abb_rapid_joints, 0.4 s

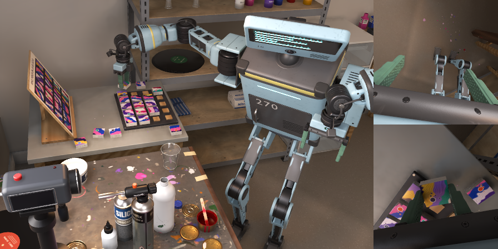R joints 116 122 -95 83 -86 81 40, 138 -769 61, 0 -1 -100, -98 -18 0, 45. L joints 10 135 39 140 127 -65 65, 324 218 213, 0 -2 -100, 0 -100 2, 110. Torso joints 353. Base. Camera 1452 314 1026, -71 -39 -58, -51 86 5
T_ROB_R: MoveAbsJ [115.6,121.8,-95.1,82.6,-86.4,80.7,40.2], vmax, fine, tool0;
T_ROB_R: g_MoveTo 45.1;
T_ROB_L: MoveAbsJ [10.4,135.3,39.3,139.6,127.2,-64.9,65.0], vmax, fine, tool0;
T_ROB_L: g_MoveTo 110.0;
Set_torso [353.3];
Set_base [0.0,0.0,0.0];

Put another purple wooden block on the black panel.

T_ROB_R: MoveAbsJ [115.4,127.6,-95.5,97.2,-88.3,79.7,15.6], vmax, fine, tool0;
T_ROB_R: g_MoveTo 32.8;
T_ROB_L: MoveAbsJ [10.2,135.4,39.2,139.6,127.0,-64.7,65.1], vmax, fine, tool0;
Set_torso [354.2];
Set_base [0.0,-0.1,0.0];
